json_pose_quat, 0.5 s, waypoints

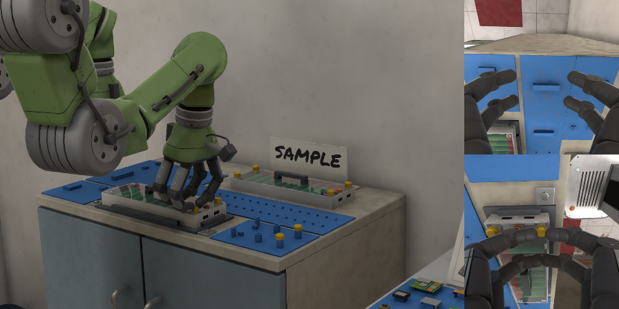R 373 -94 33, 0 17 -99, -100 1 0, 7, tips 18 -11 130, 18 12 130, -18 6 130, -18 -6 130. L 507 259 67, 0 0 -100, 100 -1 0, 59, tips 18 38 139, 18 -38 138, -18 -38 139, -18 37 138. Base. Camera -505 -939 427, 74 63 -24, 64 -77 -4
{"right": {"position": [0.373, -0.094, 0.033], "rotation": [0.061, -0.701, 0.708, 0.061], "gripper": 0.007, "thumb": [0.018, -0.011, 0.130], "index": [0.018, 0.012, 0.130], "middle": [-0.018, 0.006, 0.130], "ring": [-0.018, -0.006, 0.130]}, "left": {"position": [0.507, 0.259, 0.067], "rotation": [0.001, 0.711, 0.703, -0.001], "gripper": 0.059, "thumb": [0.018, 0.038, 0.139], "index": [0.018, -0.038, 0.138], "middle": [-0.018, -0.038, 0.139], "ring": [-0.018, 0.037, 0.138]}, "base": [0.000, 0.000, 0.000]}

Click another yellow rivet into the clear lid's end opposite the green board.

{"right": {"position": [0.384, -0.130, 0.061], "rotation": [0.063, -0.701, 0.708, 0.062], "gripper": 0.014, "thumb": [0.018, -0.016, 0.130], "index": [0.018, 0.015, 0.130], "middle": [-0.018, 0.014, 0.130], "ring": [-0.018, -0.014, 0.130]}, "left": {"position": [0.506, 0.259, 0.067], "rotation": [0.001, 0.711, 0.703, 0.000], "gripper": 0.060, "thumb": [0.018, 0.037, 0.138], "index": [0.018, -0.037, 0.138], "middle": [-0.018, -0.037, 0.138], "ring": [-0.018, 0.037, 0.139]}}
